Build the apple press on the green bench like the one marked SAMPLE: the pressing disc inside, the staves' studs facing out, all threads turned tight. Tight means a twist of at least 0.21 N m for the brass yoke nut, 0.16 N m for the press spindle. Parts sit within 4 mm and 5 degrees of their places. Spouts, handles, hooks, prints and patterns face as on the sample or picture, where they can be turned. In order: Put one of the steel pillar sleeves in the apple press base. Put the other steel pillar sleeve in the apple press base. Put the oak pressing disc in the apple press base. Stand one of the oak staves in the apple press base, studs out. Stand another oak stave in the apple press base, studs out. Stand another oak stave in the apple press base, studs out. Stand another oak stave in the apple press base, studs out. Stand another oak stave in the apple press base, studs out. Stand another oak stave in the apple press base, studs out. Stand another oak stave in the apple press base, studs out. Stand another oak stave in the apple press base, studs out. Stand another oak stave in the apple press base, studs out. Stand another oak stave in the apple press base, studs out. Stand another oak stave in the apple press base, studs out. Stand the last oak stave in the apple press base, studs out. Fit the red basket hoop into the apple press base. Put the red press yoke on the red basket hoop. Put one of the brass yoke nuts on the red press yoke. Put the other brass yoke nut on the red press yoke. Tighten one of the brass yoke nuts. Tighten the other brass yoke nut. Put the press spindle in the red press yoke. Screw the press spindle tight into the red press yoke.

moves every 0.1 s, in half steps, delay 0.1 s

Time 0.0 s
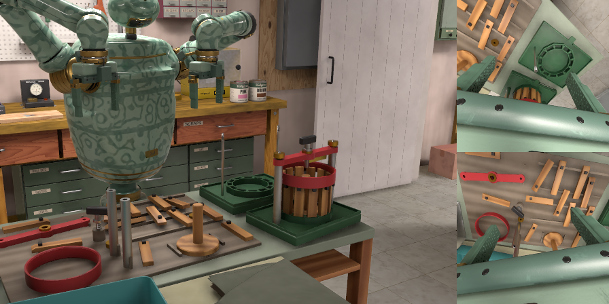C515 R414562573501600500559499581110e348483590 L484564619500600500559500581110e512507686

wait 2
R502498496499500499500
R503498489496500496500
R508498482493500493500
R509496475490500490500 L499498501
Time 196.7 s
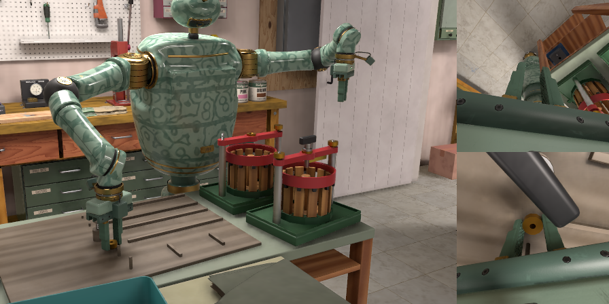C515 R428638534500600499555500584029e386551585 L600570682500600500455500411024e591540750

R500428503501456501500
R501414501501432501500
R500408500501412501500
R500406500501402501500
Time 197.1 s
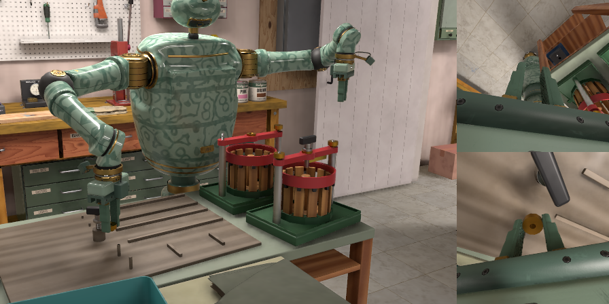C515 R428622535500600499520501598029e381546587 L600570682500600500455500411024e591540750

R500406500501396501500
R500408500501394501500
R500408500501394501500
R501408501501394501500e497470503
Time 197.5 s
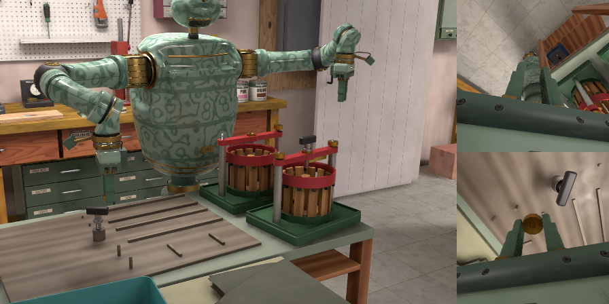C515 R428603535500600499449501586029e379541588 L600570682500600500455500411024e591540750

R503410503501394501500e500470500
R512422510501392501500e503474497
R525438518503394500500e510478499
R544454529500392500500e514476498
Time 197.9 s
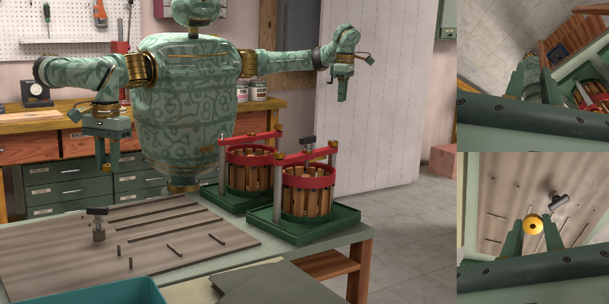C515 R431584536500600500401500517029e380535588 L600570682500600500455500411024e591540750

R557472540500394500500
R569482547500394500500
R575488550503394500500
R576490552501396501500
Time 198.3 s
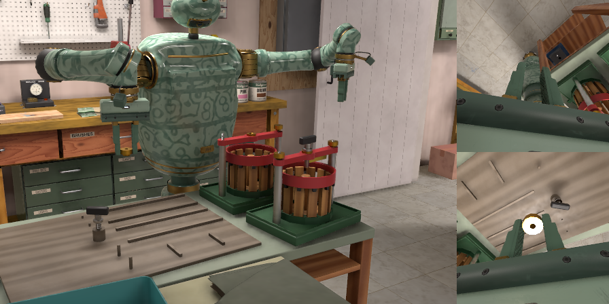C515 R444580546500600499417500444029e384532586 L600570682500600500455500411024e591540750

R575490553500396500500
R575490553501394499500
R576492552501394499500
R576492552501396499500
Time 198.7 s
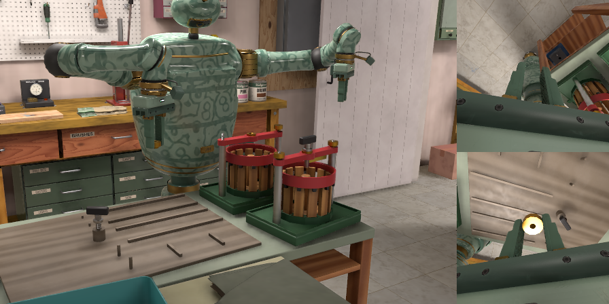C515 R458578555500600499470499405029e393528583 L600570682500600500455500411024e591540750

R576490552500396500500e550472489
R574490551500396500500
R575490553500396500500
R576490552500394500500
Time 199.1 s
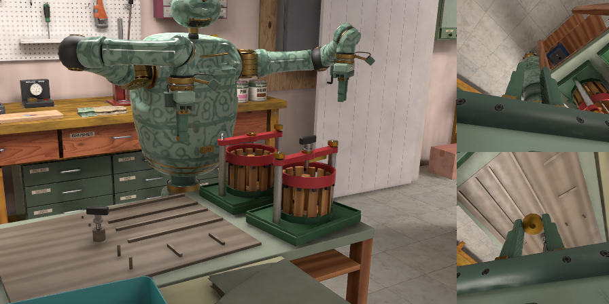C515 R474577566500600499543499410029e404523581 L600570682500600500455500411024e591540750

R575490553501394501500
R568492554501396501500
R561494561501394499500
R546498569501394499500
